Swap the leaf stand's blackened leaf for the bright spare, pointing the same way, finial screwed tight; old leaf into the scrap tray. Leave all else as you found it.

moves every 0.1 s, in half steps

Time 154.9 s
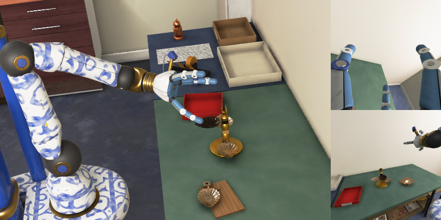C533 R510691560592508462463487408142t500418647i571541647m429541647e388648551

R500502500
B500502495
B499506484
B499513468
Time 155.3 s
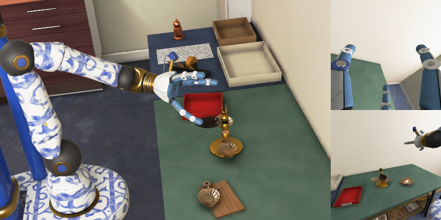C533 R510691557591508459461487409142t500418647i571541647m429541647e388648552

B499519453
B498523442
B498525434
B498527430
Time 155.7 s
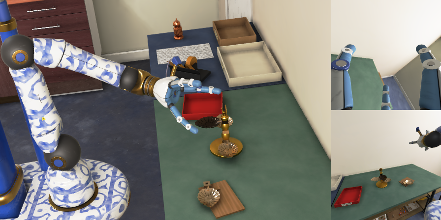C533 R507691545582508444445487418142t500418647i571541647m429541647e387648561

B499527431
B499525436
B499522445
B498517457
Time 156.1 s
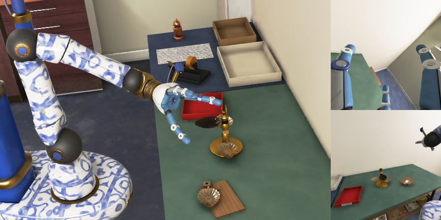C533 R503691533570508429431487429142t500418647i571541647m429541647e388648571

B499511472
B500504488
hold
hold
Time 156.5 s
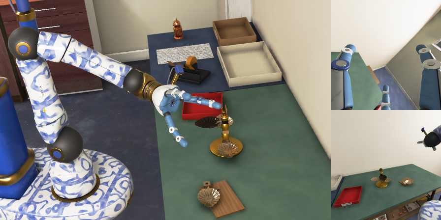C533 R503691531568508427428487432142t500418647i571541647m429541647e388648574

hold
hold
hold
R506508512513500495500t500502500i498499500m502499500
R514516527529500487500t500508500i494496500m507496500
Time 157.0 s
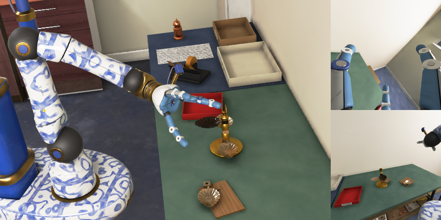C533 R503692532568510427428491431142t500419647i570541647m430541647e389648574

R524522542545500482500t500512500i490494500m510494500
R530528554558502477500t500511500i490495500m509495500
R534532561566504475500t500508500i491495500m509495500
R535534563569508473500t500506500i491495500m509495500
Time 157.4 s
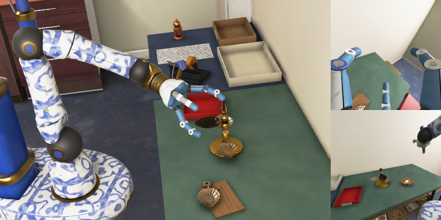C533 R509698543570527433428530437120t500432647i559534647m441534647e393648572

R535534563569510476500t500505500i491494500m509495500
R532532562568512479500t500505500i492495500m508495500
R532532562569516480500t500507500i497498500m503498500
R532534562568520483500t500507500i497499500m503498500
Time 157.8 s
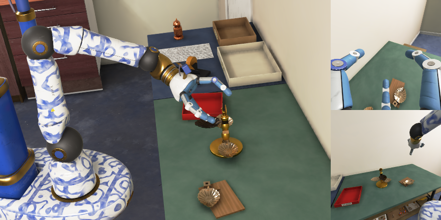C533 R516705558569546445432568472101t500439647i550528647m450529647e400647571

R530534563567522486500i489494499m511494499
R529534566568526488500t500498500i499500500m501500500
R528534567565530491500t500501500i501500500m499501500
R526534568564534494500
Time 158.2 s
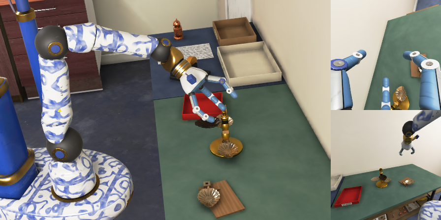C533 R522712571566562457438577516092t500442647i545526647m455526647e410648570

R521534568562538497500
R520534569561542500500
R519534571558544504500
R517534572553546507500
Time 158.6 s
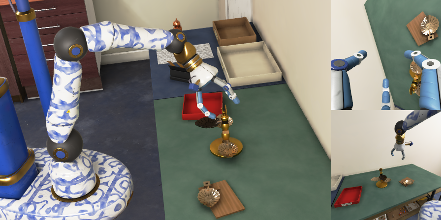C533 R526719586555578471453558566095t500444647i548527647m452528647e423650570

R512534572550550510500
R511534573548552514500
R509534574542554516500
R509534574538556521500
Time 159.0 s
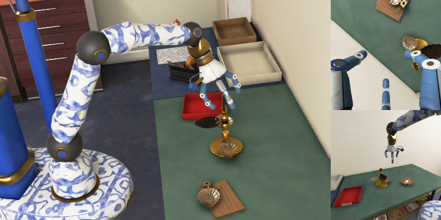C533 R529727605536592485487521597095t500444647i548527647m452528647e438656572

R505534576534558523500
R504534577529560526500e575554527
R501532576524560528500e575564529
R501532567518556527500
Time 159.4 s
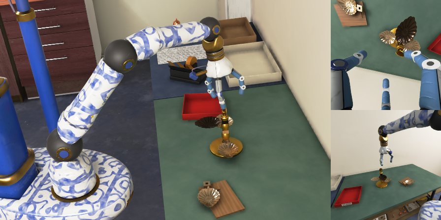C533 R529733621516599494525502597095t500444647i548527647m452528647e455668579

R500524552513542520500
R498516535507528514500
R499510516504514507500
hold
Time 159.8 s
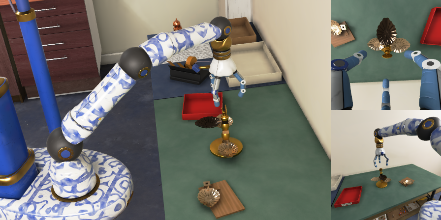C533 R528738631500600499552501586095t500444647i548527647m452528647e462677585

hold
hold
R498518501502500499500t500505500i495498500m504497500
R497536504t500511500i491495500m509495500
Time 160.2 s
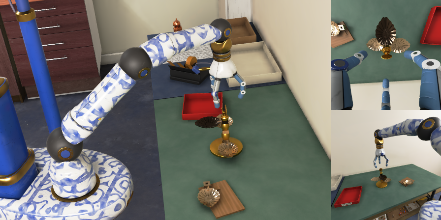C533 R528740631500600500552500586091t500446647i546527647m454527647e462677584

R496558502501500502500t500511500i490494500m510494500
R496574502t500510500i490494500m510494500
R498574501t500511500i490494500m510494500
R498564501t500512500i489494500m511494500
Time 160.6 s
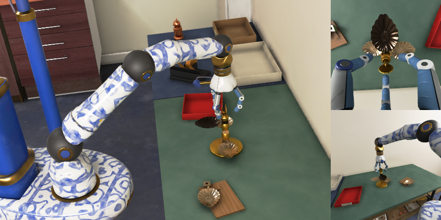C533 R528755632499600500552500586063t500460647i534519647m466520647e464679584

R500548500t500513500i489494500m511494500
R500534500t500513500i489494500m511494500
R500518500t500513500i489494500m511493500
Rt500513499i489493499m511493499
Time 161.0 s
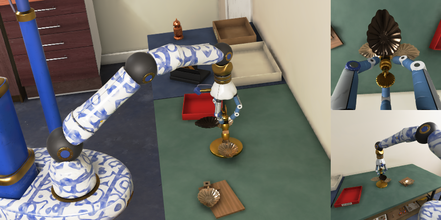C533 R528761632499600500552500586036t500475647i523513647m477514647e465681584

Rt500504498i496497498m504497498
Rt500508496i490494495m510495495
Rt500513493i484491491m515492491
Rt500517492i480489489m519489489
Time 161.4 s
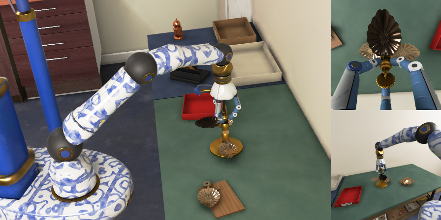C533 R528761632499600500552500586022t500480646i517510645m484509645e465681584

hold
Rt500514494i485491492m514492493
Rt500511496i488492494m511494495
hold
hold
Rt500511495m511493494
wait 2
R500504500500498500500
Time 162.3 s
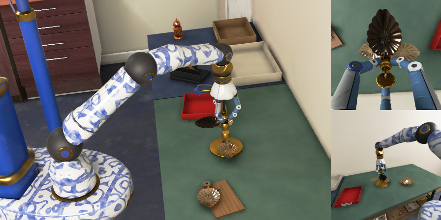C533 R528761632499600500552500586022t500480646i516510646m484509645e465681584

R500506500500492500500
R499508498500480500500
R499508498500466500500t500513494i487490492m514493493
R500508500500450500500t500514493i485488491m516492491e511508483
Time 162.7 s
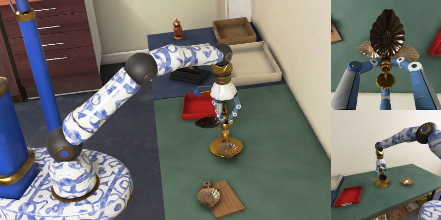C533 R528761632500600500538500592022t500481646i516511645m483509645e465681583

R500508500500434500500t500516493i484487490m518490490e518516473
R500508500500418500500e516516474
R500508500500402500500m518491490
R497506499500396500500t500516492i487485491
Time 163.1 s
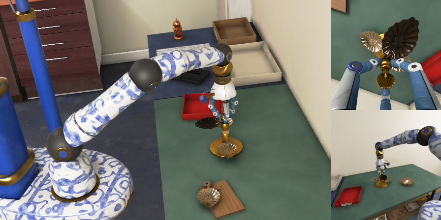C533 R528761632500600501489499599021t500480646i513512645m484508645e469684578

R497506499500394500500
R499504498498396501500i488483491
R499504498498396501500
R499504498500394500500
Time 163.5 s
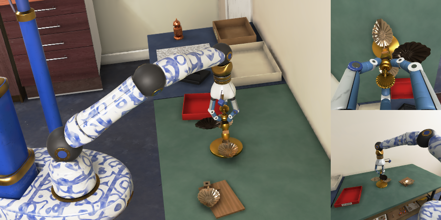C533 R527761632499600500416499554021t500480646i515511645m484508645e471687575

R498502496500394500500
R499502498500396500500
R499502498500398500500i487483490
R501502497500398500500
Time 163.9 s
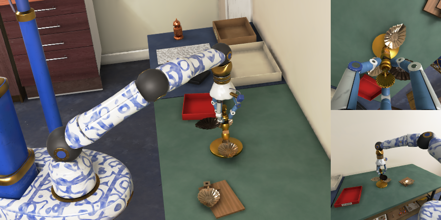C533 R527761632500600500402500479021t500480646i515510645m485508645e473690572

R501502497500396500500
R501502497500396500500
R501502497500396500500i487482490m516491491
R501502497500396500500
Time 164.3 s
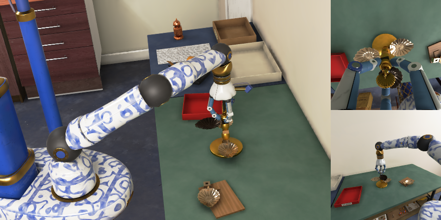C533 R527761632500600500446500416021t500480646i516510645m485508645e475693569

R501502497500396500500
R502502499500398500500
R502502499500396500500
R502502499500394500500
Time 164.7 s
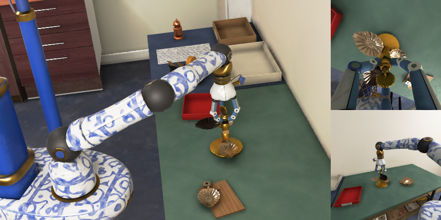C533 R527761631500600501512501401021t500479646i516509645m485508645e477696567

R502502499500396500500
R503502501498396501500
R501502502498396501500
R501502502500396500500
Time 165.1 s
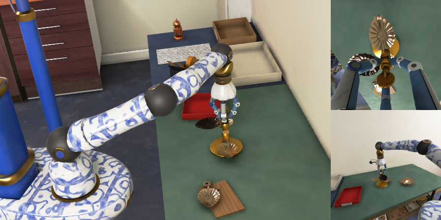C533 R528761631499600500579501439021t500479646i516509645m486508645e478700566

R500502500500396500500i487483490m514491492
R499502503500396500500
R499502503500396500500
R498502501500396500500
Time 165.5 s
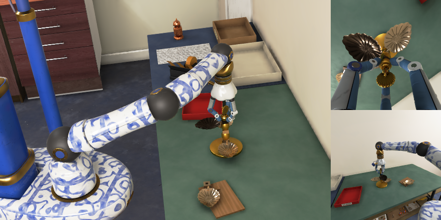C533 R528761631499600501599501513021t500479646i517509646m486508645e479703566

R498502501497404499500
R498502501497440499500t500518491i486483489m513491492
R497502499500478500500
hold
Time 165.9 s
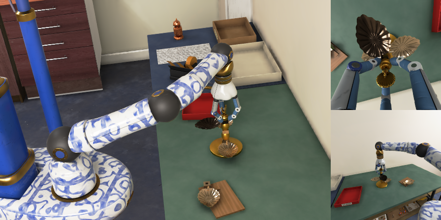C533 R528761632499600501576500564021t500479646i517509646m486508645e480704566

R497502499500500500500
Rt500514494i489487492m509493494
Rt500505498i496495498m503497498
R497502499500504500500t500499500i501500500m499500500
R496502500500512500500t500499500i501500500m499500500
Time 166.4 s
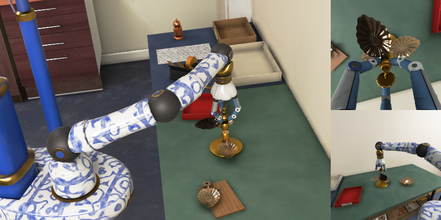C533 R528761632499600501576500565023t500479646i517510646m485509645e480704566

R496502500500524500500t500498500i502500500m499500500
R497500499500548500500t500498500i502500500m499500500
R498500501500574500500t500497500i503501500m498500500
R498498501500592500500t500498500m498499499
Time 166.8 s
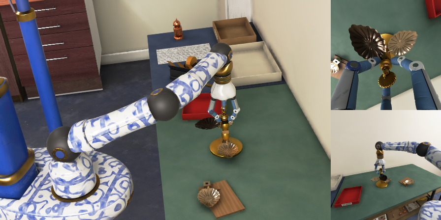C533 R527761632499600501591500542028t500477646i519510646m483512646e479703566

R500498500500602500500
R499498498500604500500
R499498498500608500500
R500500500500608500500
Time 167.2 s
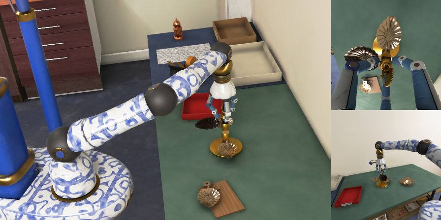C533 R527760632499600500590501457031t500475646i521512646m481511645e478699567

R500502500502606499500
R500502500502606499500e494488501
R500500500500606500500
R500502500500608500500
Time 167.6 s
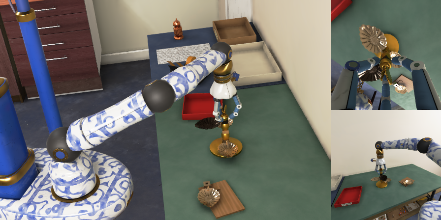C533 R527760632499600501541501409031t500475646i521512646m481511645e476696568

R500502500500608500500
R497502499500606500500
R500502500500606500500
R500502500502604499500
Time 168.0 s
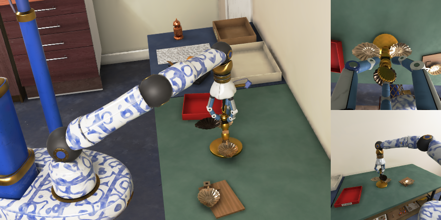C533 R527760632499600500452500412031t500475646i521512646m481511645e474693570

R500502500502606499500
R500502500500606500500
R500502500500606500500
R499500498500606500500
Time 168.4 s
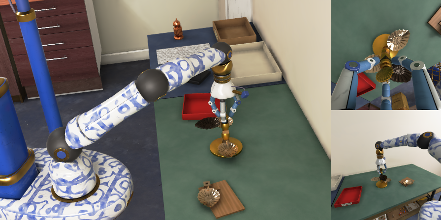C533 R527760632500600501404500473031t500475646i521512646m481511645e472689572

R499500498500608500500m500500501
R500502500500608500500
R500502500500606500500
R500502500500606500500
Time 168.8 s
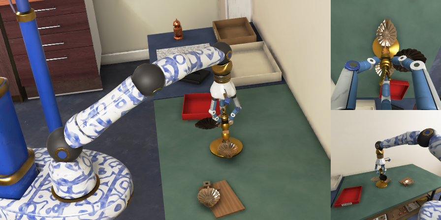C533 R527760632500600500414500552032t500475646i521512646m481512646e470685575

R500502500500606500500m501499499
R500502500501608502500
R499502498501608502500e497494504
R499502498500606500500
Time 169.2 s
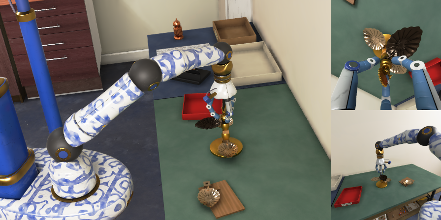C533 R527760632499600501479499598031t500475646i521512646m481511645e468683577

R499502498500604500500
R498502501500606500500m500499500
R500502500500600500500
R500502500500562500500
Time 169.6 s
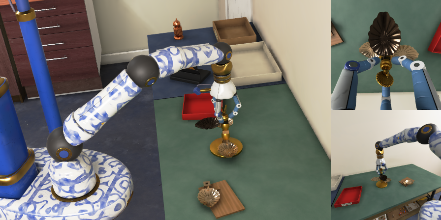C533 R527760632499600501547500588032t500475646i521512646m481512645e466681581

R500500500
R499502498500502500500
R499502498
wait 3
R500504500
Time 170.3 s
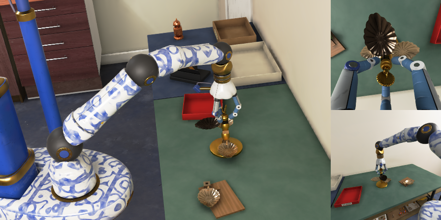C533 R527760632499600501562500578031t500475646i521512646m481511645e466681581

hold
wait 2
Rt500504500i497499500m502499501
R500500500
R500500500500498500500t500504500m502499501
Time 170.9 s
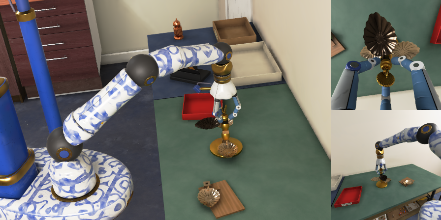C533 R527760632499600501562500579029t500477646i520511646m481511646e466681581

R500502500500496500500t500504500i497498500m503498500
R500502500500490500500t500504500i497498500m499500500
R500502500500480500500t500501500i500501500m501500500
R500504500500454500500t500505498i494497497m508496497
